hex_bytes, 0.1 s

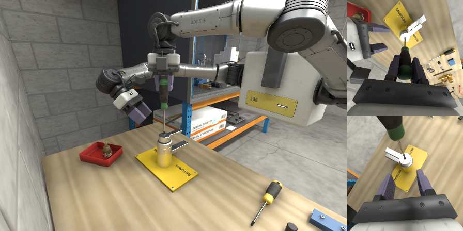R -107 218 559, 69 71 -14, -20 0 -98, 52. L -29 106 545, 0 100 -2, 99 0 -12, 28. Base. Camera 426, 1 36 93, 100 -2 0

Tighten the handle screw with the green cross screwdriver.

8008008008008008007157FA80680280E7FDA6EFFC800800800
